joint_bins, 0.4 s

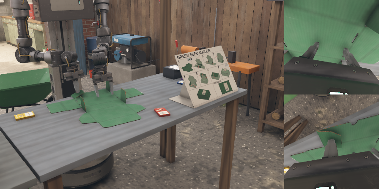R joints 2 8 -39 99 -4 -84 48, 399 -85 36, 24 4 -97, 6 100 6, 0. L joints 18 -6 -35 70 9 -77 22, 525 38 27, 24 -1 -97, 7 100 1, 80. Torso joints 927. Base. Camera 1937 -592 574, -79 50 -34, 54 84 -2

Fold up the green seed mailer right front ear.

109 136 133 154 127 126 127 1 133 133 119 133 95 122 169 227 129 128 128 128
